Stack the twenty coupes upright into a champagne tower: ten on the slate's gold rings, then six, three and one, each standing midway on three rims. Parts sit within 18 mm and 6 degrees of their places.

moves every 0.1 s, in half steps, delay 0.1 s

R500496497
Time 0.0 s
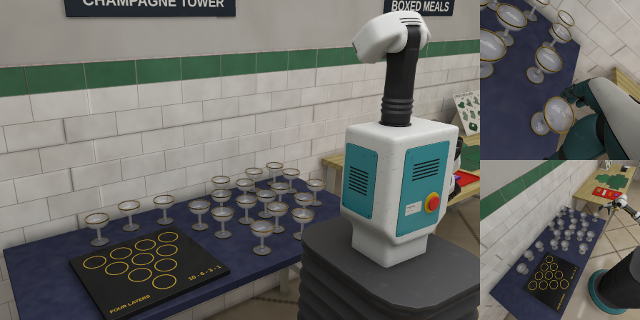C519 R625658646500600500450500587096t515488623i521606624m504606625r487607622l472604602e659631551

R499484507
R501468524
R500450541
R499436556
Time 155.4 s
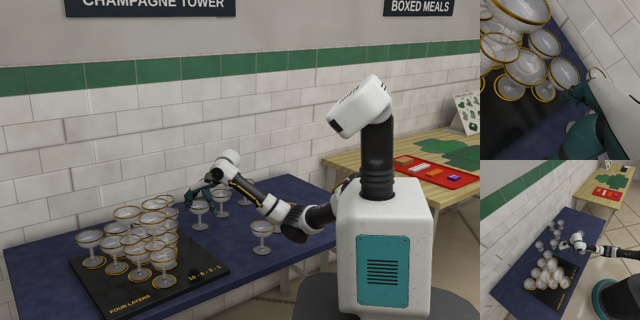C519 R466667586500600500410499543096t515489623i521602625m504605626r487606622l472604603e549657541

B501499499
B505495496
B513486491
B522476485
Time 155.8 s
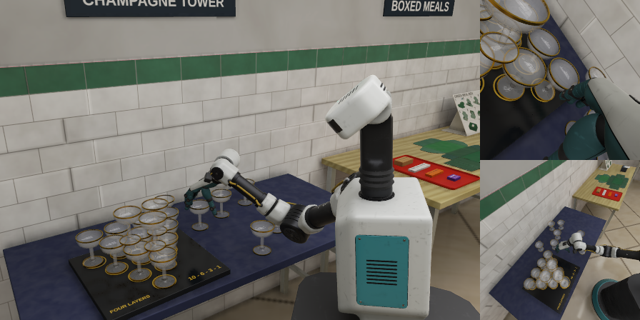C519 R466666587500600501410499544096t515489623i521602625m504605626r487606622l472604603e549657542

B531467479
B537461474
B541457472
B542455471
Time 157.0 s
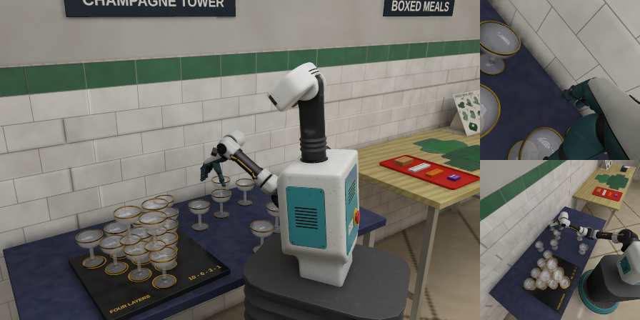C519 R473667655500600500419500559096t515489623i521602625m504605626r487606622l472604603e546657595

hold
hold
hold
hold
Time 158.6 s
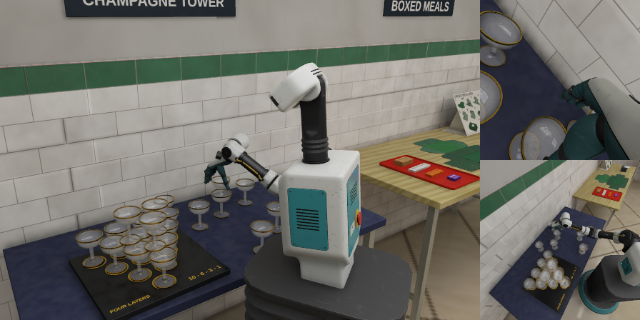C519 R477670655500600500419500559096t515489623i521602625m504605626r487606622l472604603e552658596

R512510502
R522526505500502500500
R520540503
R510542500
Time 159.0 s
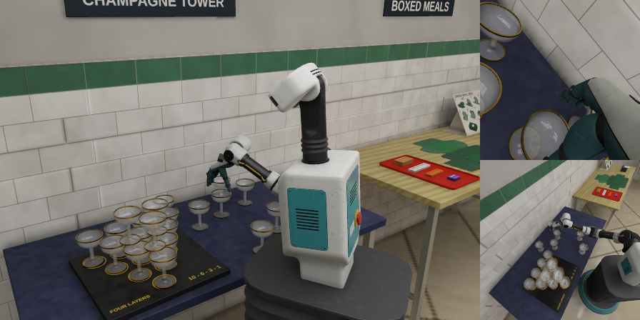C519 R480676656500600500420500560096t515489623i521602625m504605626r487606622l472604603e557659596

R505534497
R504522495t500507501i500497500m500495500r500494500l500497502
R504510495t500513501i500490500m500489500r500488500l500492504
R503504497m500489500r500488500
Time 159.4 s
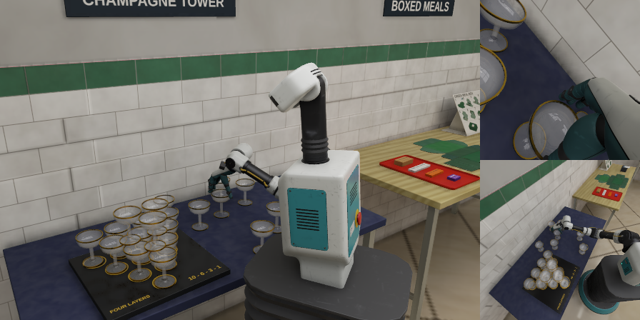C519 R480682656500600500420500560090t514493624i521598627m504600626r487600622l472601604e559661594

Rt501505501m500496500r500495500l501493503
Rt500498502i500505500r500497500l500498501
R500498497t500511504i499496502m500496500l500498501
Rt500525502i499488502m500491500
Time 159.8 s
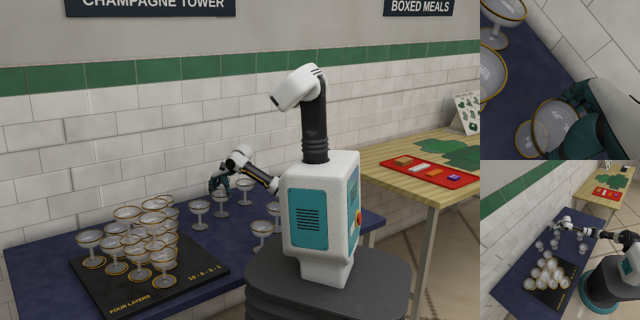C519 R480682656500600500420500560086t515496625i521598626m504596625r487593622l472595607e559661594

Rt501539501i499479501m500489500
Rm500489499
R501494498t502535499m500488499r501494500l500499500
R501480498t501534499
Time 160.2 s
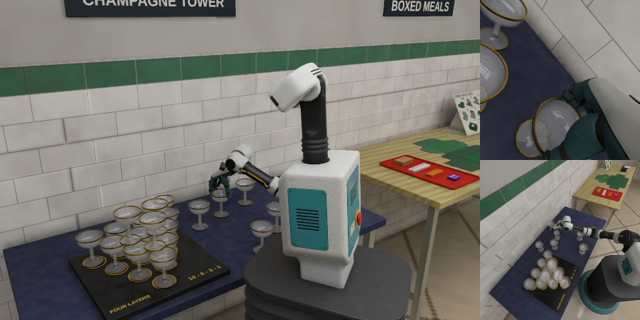C519 R481682656500600500420500560079t515501626i521595626m504596625r487593622l472593608e559661594

R500462497m501487499
R498442496
R497426495500496500500
R488408490500488500500
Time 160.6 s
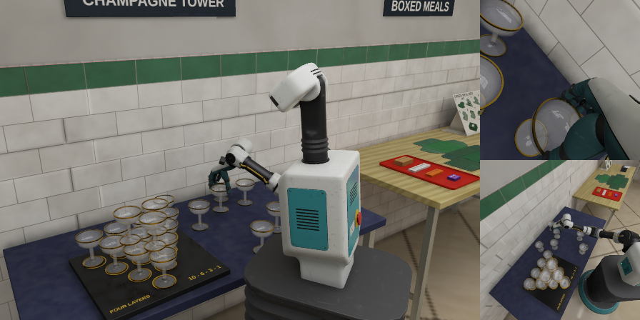C519 R480672655500600500419500559079t516501626i521595626m504595625r487592622l472593608e557657597

R475400483500482500500
R463404470500476500500
R453416457500472500500t499533499r500494500
R442440441500470500500
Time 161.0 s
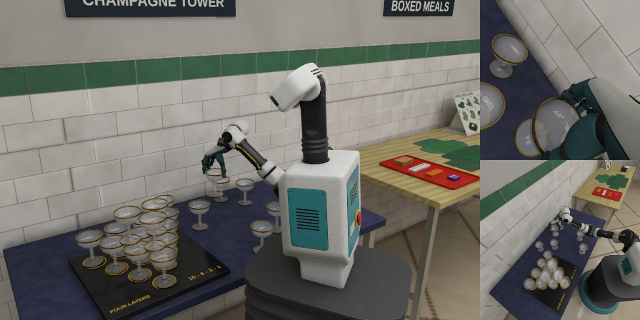C519 R472653650500600500410500544079t516501626i521595626m504595625r487592622l472593607e544651599

R436458430500470500500
R432472422500472500500
R432480419500474500500i499481501r501496500
R433486418500474500500
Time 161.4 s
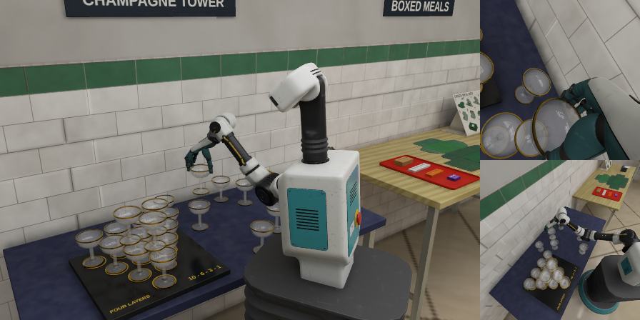C519 R458647634500600500403500525079t515501626i521594626m504595625r487592621l472593607e527650591

R433486418500474500500
R433488418500474500500
R432488419499474502500
R430490418499472502500
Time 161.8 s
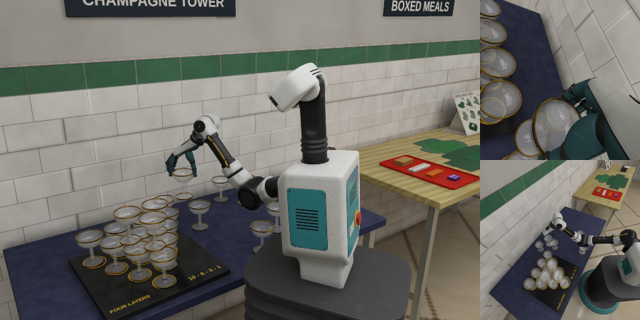C519 R443645618500600500400500505079t515501626i521594626m504595625r487592621l472593607e512648580

R431490416502472501500
R433490418502474501500
R433490418500476500500
R434492419500474500500t498532500
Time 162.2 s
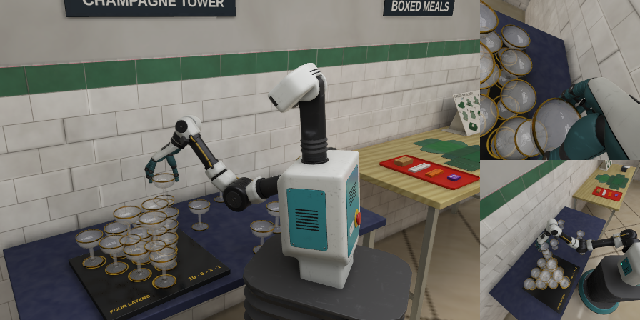C519 R428644601500600500401500486079t515501626i521594626m504595625r487592621l472593607e500643568

R434494419500474500500
R442494425502476501500
R450496431500480503500
R464498443499484502500
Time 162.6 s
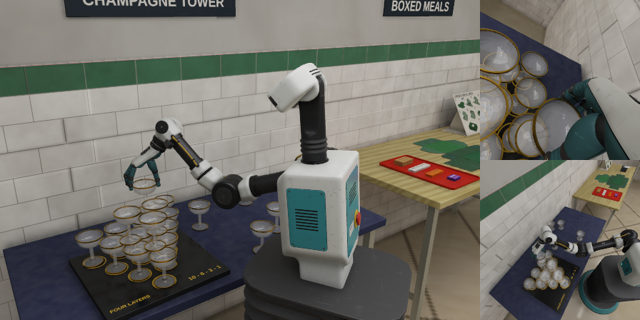C519 R415644585500600500405500468079t513500626i521594626m504595625r487592621l472593607e493636558

R475498454500488500500t501533500i499482501m500487500
R487498474500492500500
hold
R501496498
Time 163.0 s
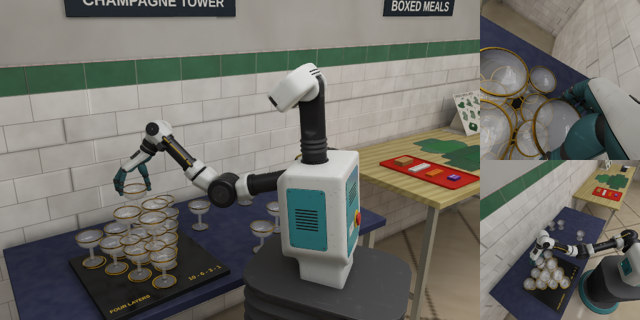C519 R411644579500600500407500462079t514500626i521594626m504595625r487592621l472593607e491634555

hold
R501498493
R496504479502496501500
R490510464502492501500t502533500
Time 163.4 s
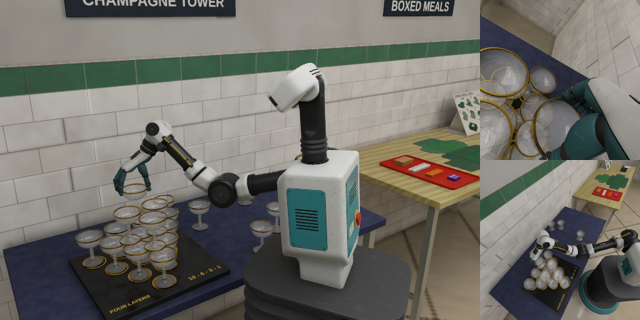C519 R410645578500600500408500461079t514500626i521594626m504595625r487592621l472593607e491634554

R492520465500492500500
R497528472500494500500
R501526486
R502514494500498500500t501525501i499486501m500491500r501497500l500499501
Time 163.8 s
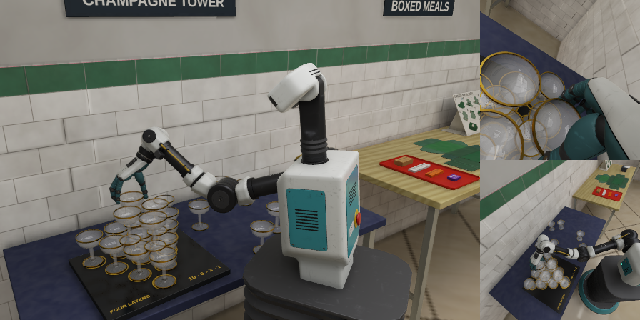C519 R409650572500600500410500457079t515500626i521594626m504595625r487592621l472593607e491637551

Rt500508501i500495501m500497500r500499500l500500501
R501498498t500499500i500501500m500501500r500501500l500501500
Rt500497500i500501501m500503500r500503500l500503499
Rt500497499i500502500m500505500r500506500l500506497
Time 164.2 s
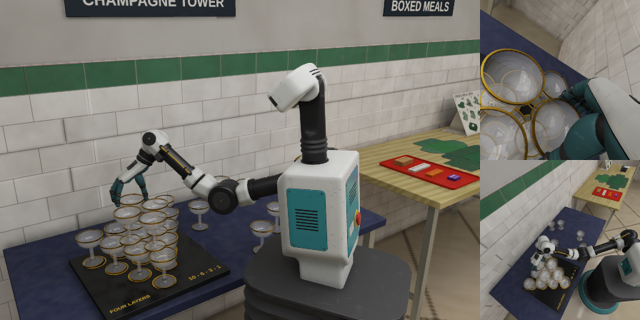C519 R409651572500600500410500457085t515497626i521596627m504597625r487593621l472593608e491638551

Rt500494499i500507499m500511500r500512500l500511495
Rt500492498i499509497m500509500r501510500l500508496
Rt500492497i499512496
Rt500496499i500507498m500501500r501504500l499505497
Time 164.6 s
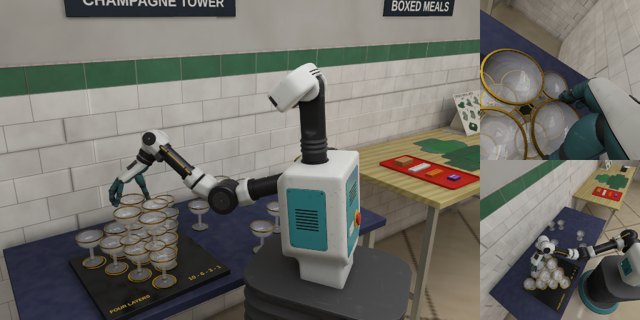C519 R409651572500600500410500457096t515491624i521602625m504606626r487604622l472601604e491638551

Ri500502500
Rr500502500l500502499
hold
hold
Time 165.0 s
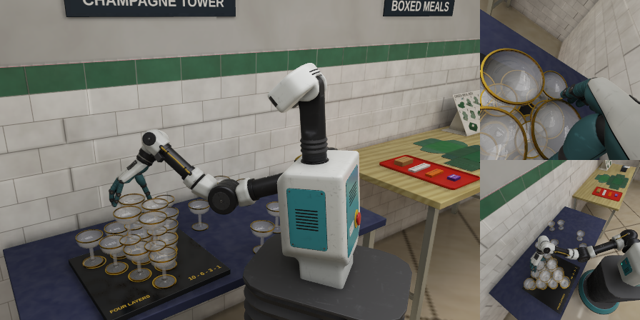C519 R409651572500600500410500457096t515488623i521605624m504607626r488607622l472604603e491638551

hold
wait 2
R501480496
R503464497
R512450510500504500500
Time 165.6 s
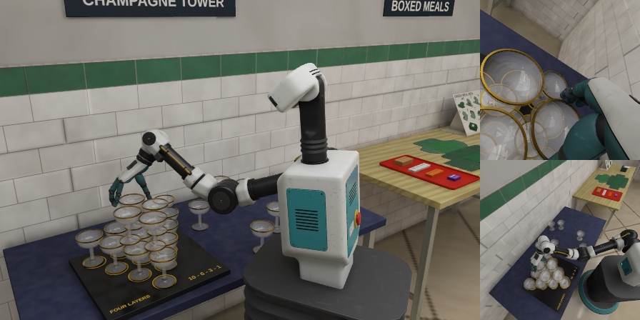C519 R409649572500600500410500457096t515488623i521605625m504607626r488607622l472605602e491636551

R527448527500510500500
R547462550500518500500
R563482571500526500500
R571498580501528498500
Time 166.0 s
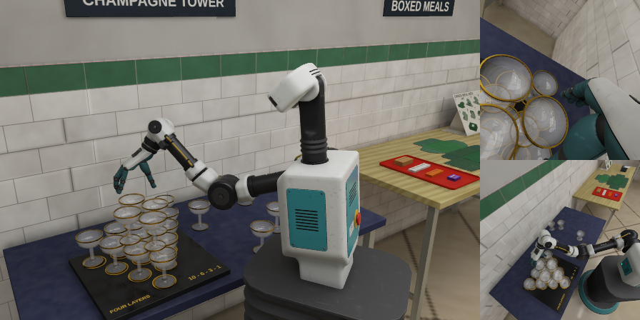C519 R416641580500600500406500466096t515488623i521605625m504607626r488607622l472605602e494638557

R571506580501528498500
R570514579500528500500
R570518579500528500500
R570520579500528500500
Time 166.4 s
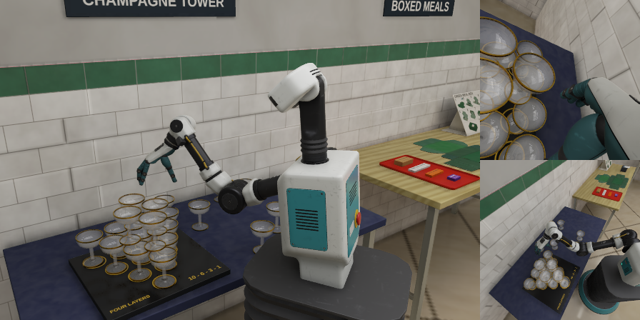C519 R431643598499600500401499487096t515488623i521605625m504607626r488607622l472605602e503647568

R570520579500528500500
R570520579501528498500
R570520579501528498500
R568520578500528500500
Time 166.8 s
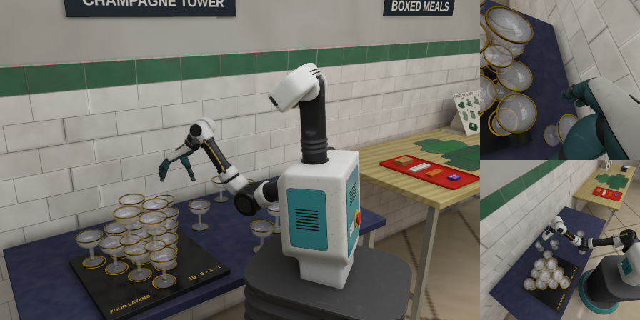C519 R445648614500600500400500505096t515488623i521605625m504607626r488607622l472605602e514652578

R570520579500528500500
R570522579500528500500
R568520578500528500500
R570520579500528500500
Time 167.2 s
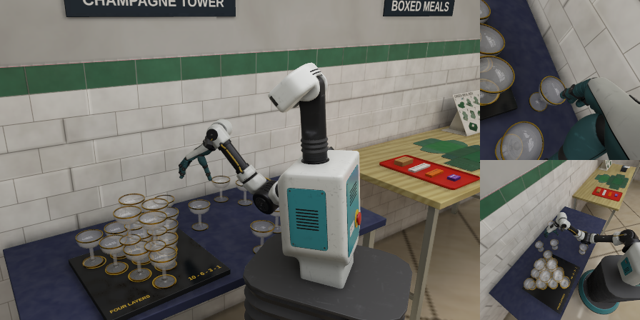C519 R461654633500600500404500528096t515488623i521605625m504607626r488607622l472605602e536655592

R570520579500528500500
R571522580501528498500
R570522579501528498500
R568520578502528501500
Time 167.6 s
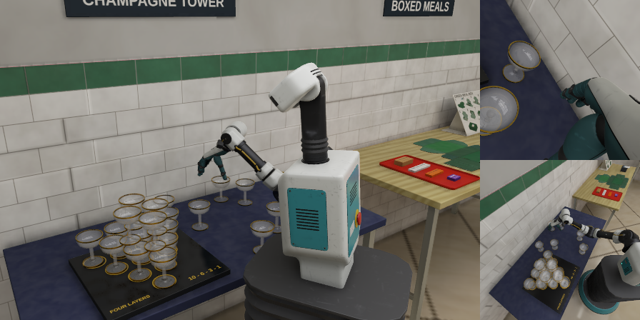C519 R477659651500600500412500547096t515488623i521605625m504607626r488607622l472605602e553652600

R568520578502528501500
R570522579500528500500
R568522578500528500500
R563522571503526500500
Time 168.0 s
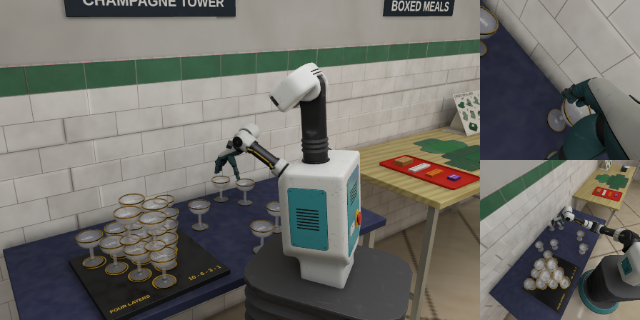C519 R491664669500600499424500565096t515488623i521605625m504607626r488607622l472605602e566647604

R555522562503522500500
R544522548500516500500
R532516534500512500500
R517508517
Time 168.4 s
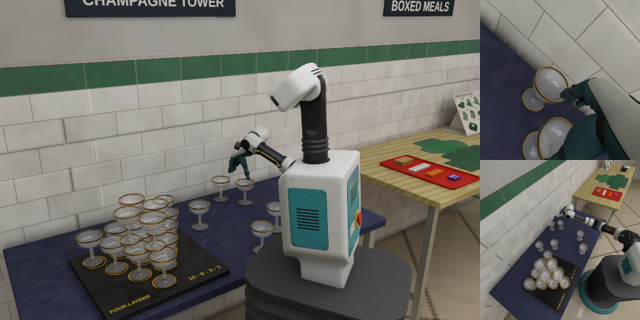C519 R502670681499600499434500575096t515488623i521605625m504607626r488607622l472605602e569645605

hold
hold
R501496496
R504498498500502500500
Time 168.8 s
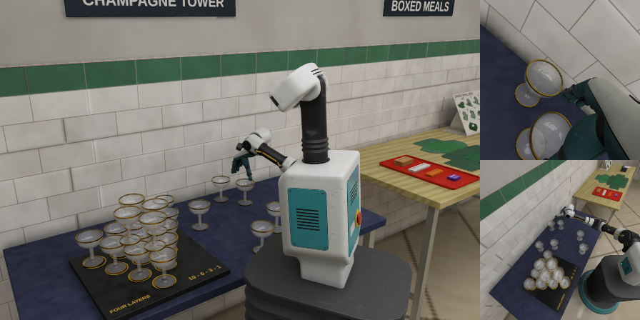C519 R503671683500600500435500576096t515488623i521605625m504607626r488607622l472605602e570645605

R511508509500506500500
R518522519501508498500
R513536516
R508540506502502501500
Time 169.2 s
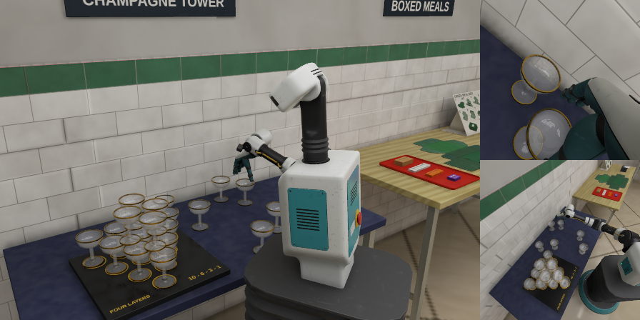C519 R506675686500600500438500579096t515488623i521605625m504607626r488607622l472605602e569646605

R506534499
R504522495t500505502i500495501m500494500r500494500l500496502
R501510496t500511502i500488501m500488500r500488500l500491505
Rt500511501r500488500
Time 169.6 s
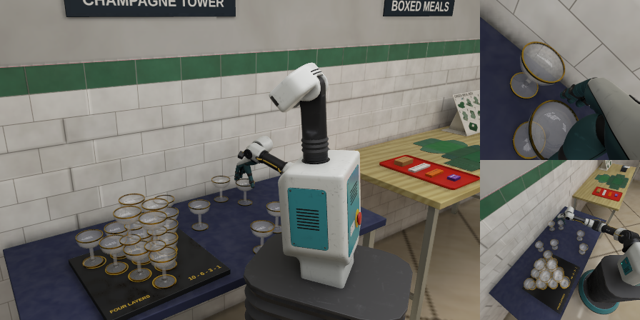C519 R506682686500600500439499579096t515490624i521601626m504604626r488604622l472602603e570648604

R501498498t500510500i500493499m500491500r500495500l500494503
Rt501508502i500503500m500502500l501499500
Rt501523503i500495502m500498500
Rt501534501i499485503m500493500
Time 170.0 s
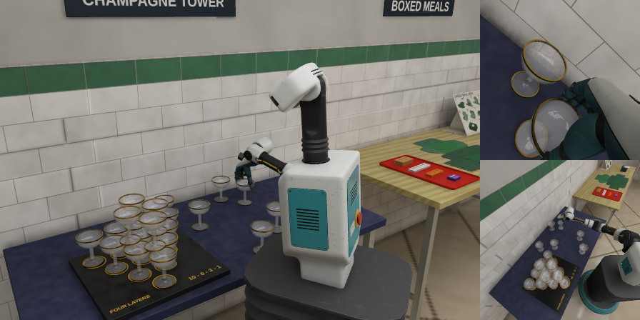C519 R506682687500600500439500579084t515499625i521597626m504598626r488596622l472595607e569648604

Rt500532500i499480503m501489500
Rt501531498i499477501m501486499r500498500l500499501
R501494496
R501480496
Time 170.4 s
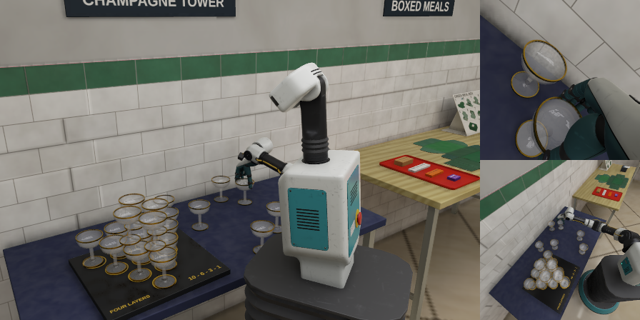C519 R506682686500600500439499579079t515503626i521596627m504598625r488595622l473596606e570648604

R501460496i499480501m501487500
R496440492500500500500
R489428481
R474424459500498500500
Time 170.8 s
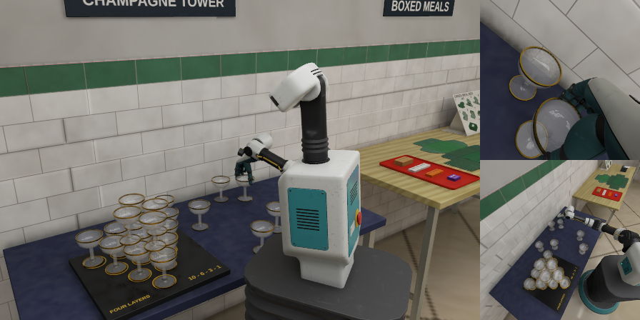C519 R506674685500600500439500579079t515502626i521595626m504597625r488595622l473595607e570645605

R458428438500496500500
R442436425498494499500
R432446425498494499500
R426452425500494500500
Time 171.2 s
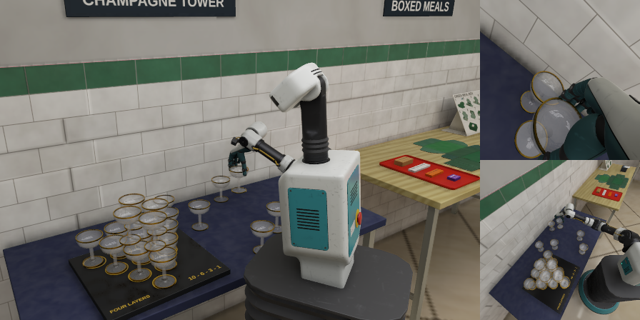C519 R496660673500600500436500577079t515502626i521595626m504597625r488594622l473595607e562647604

R426456425500494500500
R424456426500492500500
R424458426500492500500
R424460426500494500500
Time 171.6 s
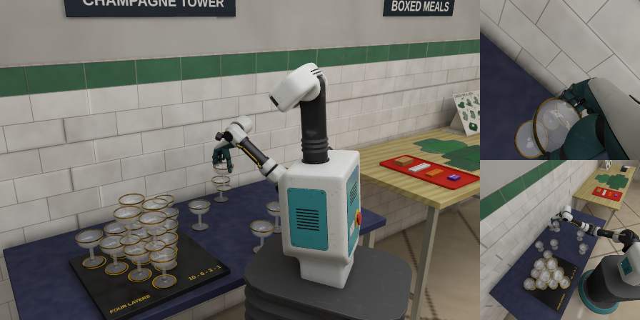C519 R479651658500600500433500574079t515502626i521595626m504597625r488594622l473595607e541651597

R422460427500494500500
R422460427500494500500
R426460430500494500500
R433464436500494500500
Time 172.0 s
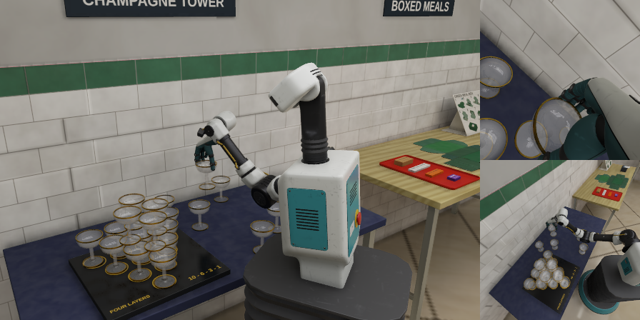C519 R462644643500600500430500571079t515502626i521595626m504597625r488594622l473595607e520649586

R445470448
R469482468500498500500
hold
hold
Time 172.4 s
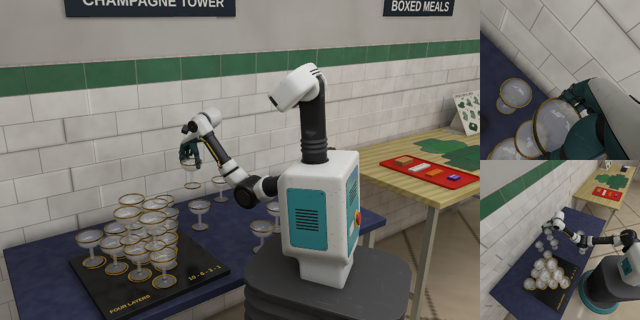C519 R452639634500600500428500569079t515502626i521595626m504597625r488594622l473595607e512647580

hold
hold
hold
B499498503
